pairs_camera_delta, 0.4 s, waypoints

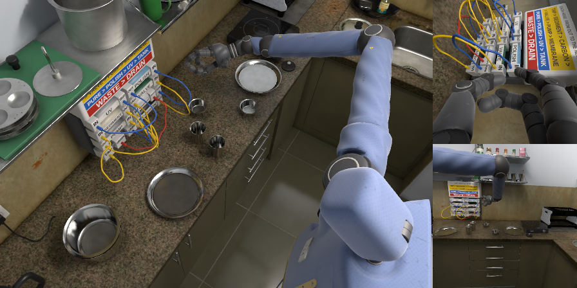R -111 -337 1603, -94 32 9, -28 -61 -74, 0, tips 0 -10 169, 15 28 178, -15 -25 119. Base. Camera 1502, 0 -55 -83

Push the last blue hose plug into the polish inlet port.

position x=+72 y=+24 z=-19 rotation rx=-0.1 ry=-0.3 rz=-0.2 thumb thumb_x=+0 thumb_y=+0 thumb_z=+0 index index_x=+0 index_y=+0 index_z=+0 middle middle_x=+0 middle_y=-1 middle_z=+0 | base forward=+0 left=+0 turn_left=+0.0
